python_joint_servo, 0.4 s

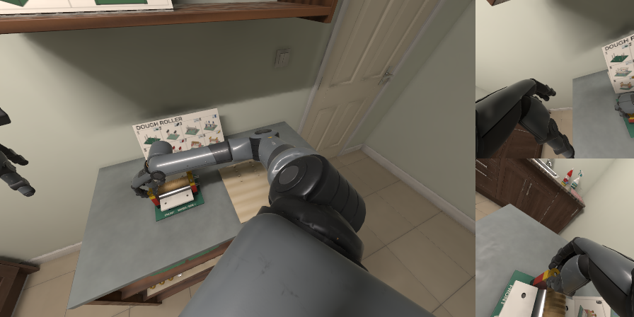R joints 39 52 -54 100 62 -47 1, 597 -119 130, 0 1 -100, 65 76 1, 15, tips 16 31 123, 25 61 125, 6 64 125, -14 43 56. L joints 92 57 -67 92 -107 79 -124, 604 58 430, 0 0 -100, -100 0 0, 96, tips 17 13 122, 29 -106 123, 6 -107 125, -18 -107 121. Torso joints 757. Base. Head -53 47. Camera 98 -63 712, 41 -54 -73, -80 -61 0
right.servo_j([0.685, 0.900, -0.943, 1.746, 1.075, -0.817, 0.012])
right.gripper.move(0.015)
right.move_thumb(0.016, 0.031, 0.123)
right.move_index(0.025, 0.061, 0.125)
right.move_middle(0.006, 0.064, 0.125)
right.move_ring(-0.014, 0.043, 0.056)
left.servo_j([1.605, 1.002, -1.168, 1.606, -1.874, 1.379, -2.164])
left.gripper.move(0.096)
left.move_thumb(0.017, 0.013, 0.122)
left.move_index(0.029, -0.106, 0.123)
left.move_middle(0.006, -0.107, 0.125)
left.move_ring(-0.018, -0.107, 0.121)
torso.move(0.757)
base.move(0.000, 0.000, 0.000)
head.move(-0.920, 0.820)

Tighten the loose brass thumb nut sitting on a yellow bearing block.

right.servo_j([0.681, 0.901, -0.942, 1.751, 1.061, -0.816, 0.027])
right.move_thumb(0.016, 0.030, 0.123)
right.move_index(0.025, 0.062, 0.125)
right.move_middle(0.006, 0.065, 0.125)
right.move_ring(-0.013, 0.043, 0.056)
left.servo_j([1.605, 1.002, -1.169, 1.607, -1.875, 1.379, -2.163])
